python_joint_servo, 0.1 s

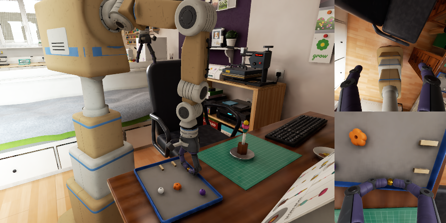R joints 50 87 -140 97 0 -9 23, 36 -558 6, 0 0 -100, 34 94 0, 11, tips 0 -14 130, 0 13 131. L joints 114 -14 -98 75 -83 26 -91, 346 -18 349, 0 0 -100, 0 -100 0, 126, tips 0 75 146, 0 -74 147. Torso joints 598. Base. Camera -470 -917 451, 70 63 -33, 67 -75 -2
right.servo_j([0.875, 1.515, -2.441, 1.696, 0.004, -0.165, 0.393])
right.gripper.move(0.011)
right.move_thumb(0.000, -0.014, 0.130)
right.move_index(0.000, 0.013, 0.131)
left.servo_j([1.992, -0.248, -1.705, 1.310, -1.444, 0.450, -1.582])
left.gripper.move(0.126)
left.move_thumb(0.000, 0.075, 0.146)
left.move_index(0.000, -0.074, 0.147)
torso.move(0.598)
base.move(0.000, 0.000, 0.000)

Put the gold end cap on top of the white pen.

right.gripper.move(0.000)
right.move_thumb(0.000, -0.011, 0.127)
right.move_index(0.000, 0.006, 0.127)
